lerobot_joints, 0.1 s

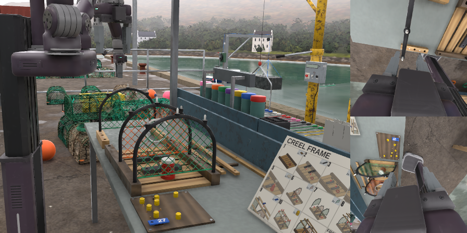R joints 52 -8 25 116 0 47 8, 232 -405 562, 0 1 -100, -87 -50 0, 74. L joints 70 52 12 73 1 43 -59, 235 651 380, 1 -1 -100, 20 -98 1, 46. Torso joints 982. Base. Camera 259 -1454 591, 14 97 -21, 99 -14 2
{"right_j1.pos": 52.3, "right_j2.pos": -7.9, "right_j3.pos": 24.7, "right_j4.pos": 116.2, "right_j5.pos": 0.5, "right_j6.pos": 47.2, "right_j7.pos": 7.6, "right_grip.pos": 79, "left_j1.pos": 69.6, "left_j2.pos": 52.5, "left_j3.pos": 11.7, "left_j4.pos": 73.0, "left_j5.pos": 1.1, "left_j6.pos": 43.0, "left_j7.pos": -58.7, "left_grip.pos": 49, "t1.pos": 982.0, "forward.pos": 0.0, "left.pos": 0.0, "turn_left.pos": 0.0}

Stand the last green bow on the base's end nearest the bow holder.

{"right_j1.pos": 52.3, "right_j2.pos": -7.8, "right_j3.pos": 24.7, "right_j4.pos": 116.1, "right_j5.pos": 0.4, "right_j6.pos": 47.2, "right_j7.pos": 7.6, "right_grip.pos": 79, "left_j1.pos": 69.7, "left_j2.pos": 56.0, "left_j3.pos": 12.0, "left_j4.pos": 70.5, "left_j5.pos": -0.2, "left_j6.pos": 41.2, "left_j7.pos": -57.9, "left_grip.pos": 49, "t1.pos": 982.0, "forward.pos": -0.1, "left.pos": 0.0, "turn_left.pos": 0.0}
